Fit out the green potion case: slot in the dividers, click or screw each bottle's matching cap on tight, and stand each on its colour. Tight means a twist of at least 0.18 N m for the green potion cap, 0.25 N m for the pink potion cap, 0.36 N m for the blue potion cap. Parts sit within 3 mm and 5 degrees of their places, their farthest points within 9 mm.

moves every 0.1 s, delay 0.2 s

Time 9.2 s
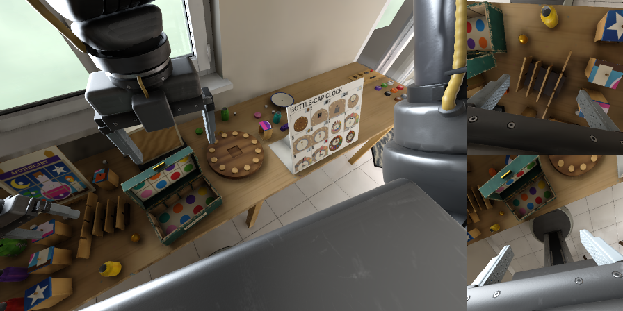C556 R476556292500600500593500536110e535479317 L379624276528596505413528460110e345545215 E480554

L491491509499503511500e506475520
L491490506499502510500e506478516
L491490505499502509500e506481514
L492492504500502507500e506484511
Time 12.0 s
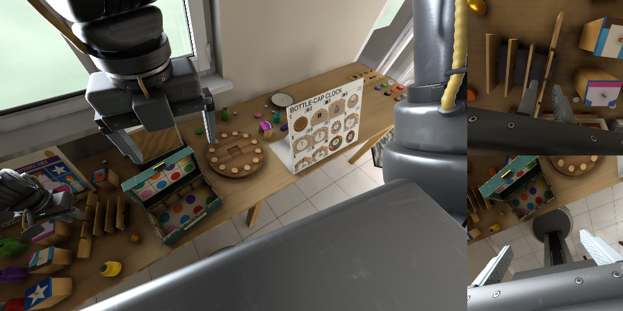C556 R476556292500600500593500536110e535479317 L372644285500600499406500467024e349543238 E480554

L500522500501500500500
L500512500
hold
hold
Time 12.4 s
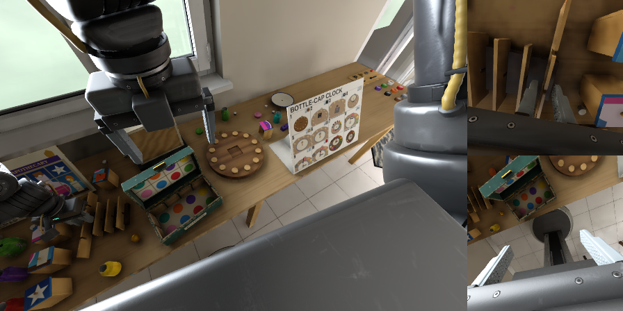C556 R476556292500600500593500536110e535479317 L371655285500600500406500467024e349551239 E480554

hold
L500500500500500500476
hold
hold
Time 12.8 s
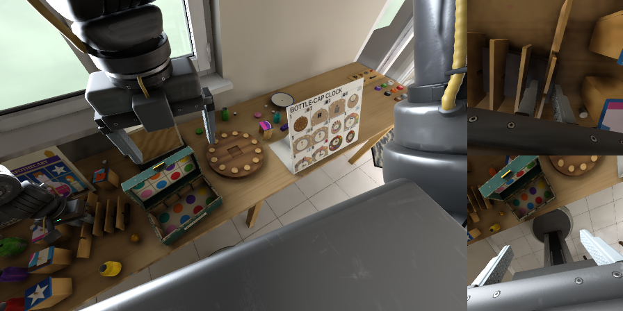C556 R476556292500600500593500536110e535479317 L371656284500600500406500467024e349552239 E480554

hold
hold
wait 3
L501490500
L501480500
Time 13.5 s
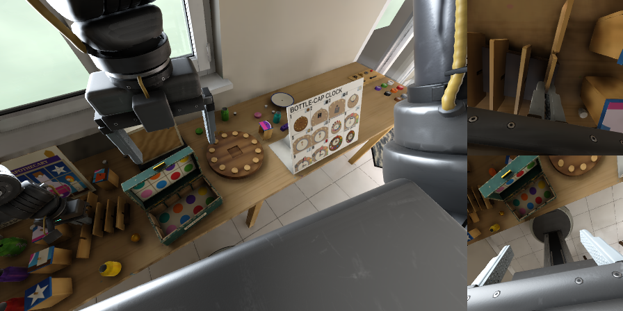C556 R476556292500600500593500536110e535479317 L371656284500600500406500467004e349552239 E480554

L501466501
L501456500500501500500
L500448501500506500500e499472491
L500448500499512500500e499470491
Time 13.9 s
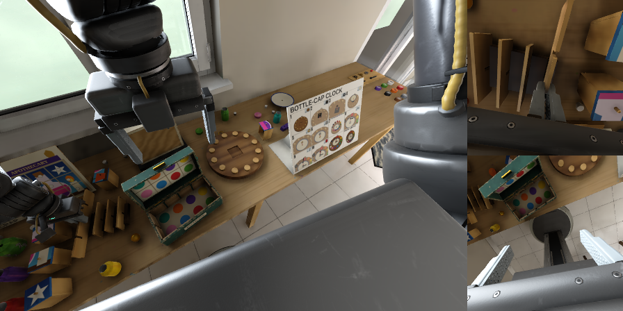C556 R476556292500600500593500536110e535479317 L372649284500600500406500467004e348549237 E480554

L500454500499519500500e501473494
L500464500499523500500e501479495
L500475500499521500500e502482498
L500483500500515500500e503483499
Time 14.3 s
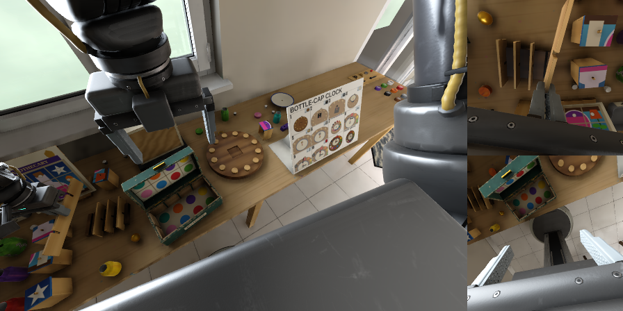C556 R476556292500600500593500536110e535479317 L372629285500600500402500482004e348538233 E480554

L500491500500508500500e503488501
hold
hold
hold
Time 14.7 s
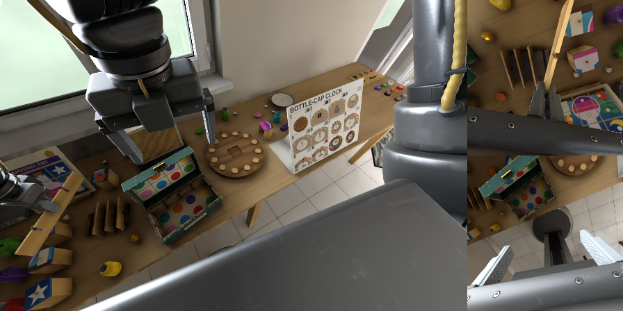C556 R476556292500600500593500536110e535479317 L371621285500600500400500504004e349531233 E480554

B499500499
B493500489
B483500472
R503499498 L502498499 B473501455
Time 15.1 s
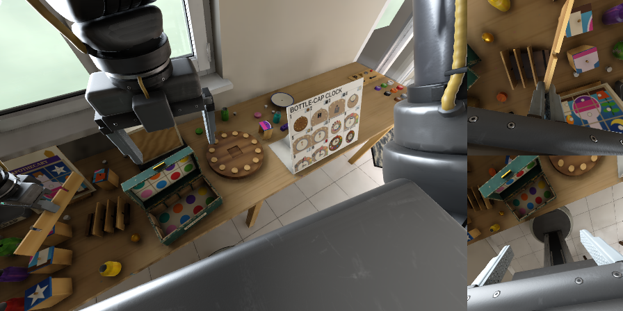C556 R476556292500600500593500536110e536479316 L372621285500600500400500505004e349531232 E480554

L504497498 B469501448
L504497499 B472501453
B480501468
B491500486
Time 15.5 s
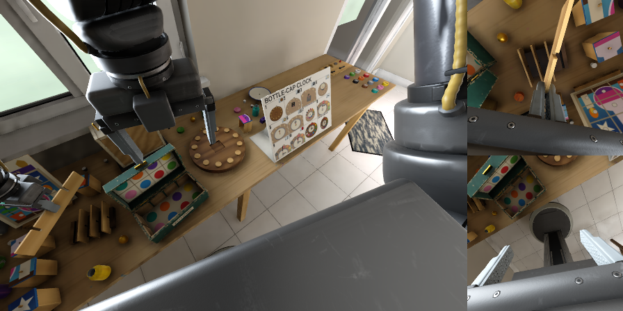C556 R477556292500600500593500536110e532479319 L371621285500600500400500505004e347531232 E480554

R494502503 L495503501
hold
hold
hold
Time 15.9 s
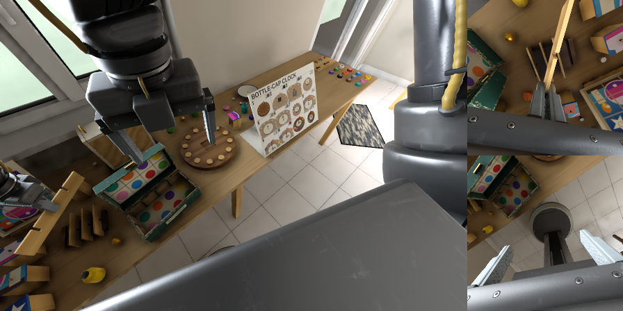C556 R477556292500600500593500536110e536479317 L372621285500600500400500504004e349531233 E480554

hold
hold
hold
hold
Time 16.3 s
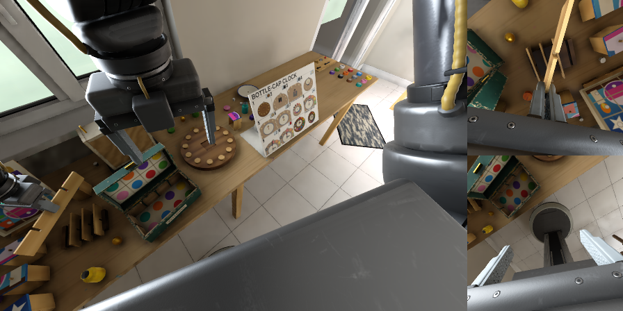C556 R476556292500600500593500536110e534479317 L371621285500600500400500504004e348531233 E480554

hold
hold
L507492500500502500500
L514484502500504500500
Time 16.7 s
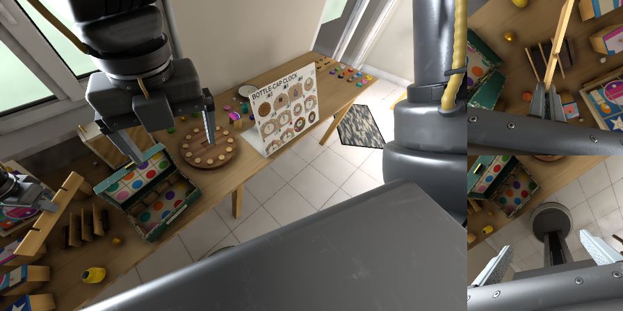C556 R476556292500600500593500536110e535479317 L371621285500600500400500505004e349531233 E480554

L523474504500507500500e508478510
L532466505500509500500e513468514
L542462506500511500500e517465519
L550465508500512500500e521468525
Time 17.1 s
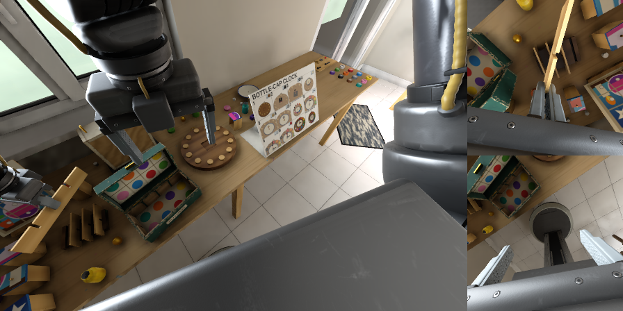C556 R476556292500600500593500536110e535479317 L378614286500600500401500511004e351527234 E480554

L556475511499513500500
L559489514499513500500
L559506516500513499500
L557521516500513499500e532504553
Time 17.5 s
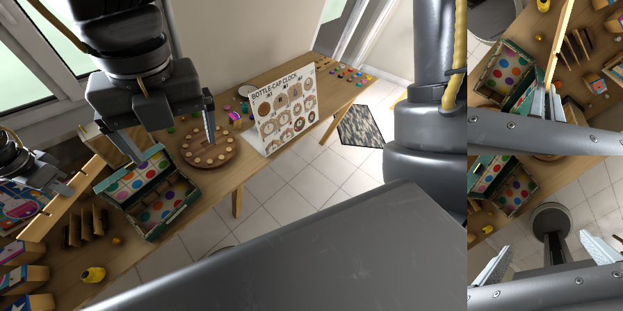C556 R476556292500600500593500536110e535479317 L398601290499600500404499528004e358514245 E480554

L553533516500513499500e534514555
L548542516500513499500e535524554
L541549515501512499500e531536548
L534553514501512500500e526546542
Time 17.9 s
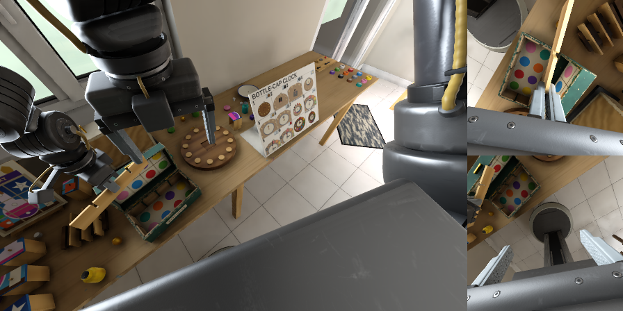C556 R476556292500600500593500536110e535479317 L420610297500600499411500545004e371514267 E480554

L526552512501511500500
L519546509500510500500
L513535506501507500500
L508523504501505500500
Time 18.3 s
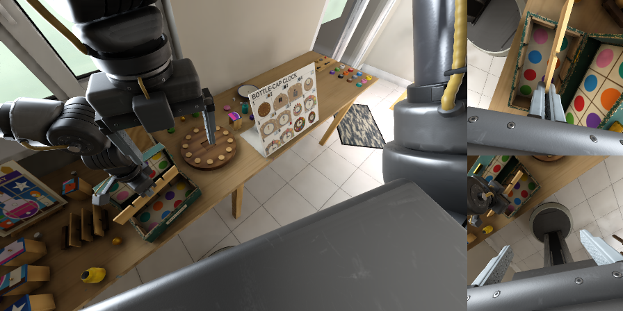C556 R476556292500600500593500536110e535479317 L433631302500600500419500559004e382530284 E480554

L504511502
L501504501
hold
hold
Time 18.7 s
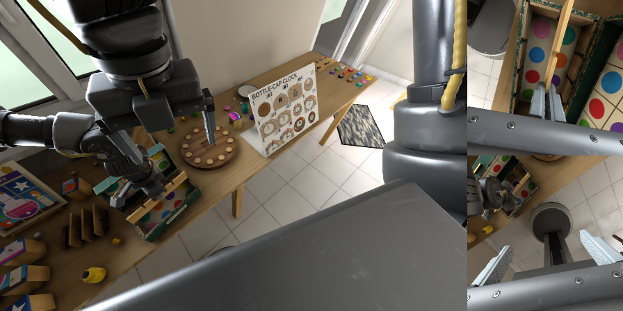C556 R476556292500600500593500536110e535479317 L436639304500600500423500564004e386539289 E480554

hold
L499503500501500498500
L499506501502500497500
L499508500
L500507500
L500505500
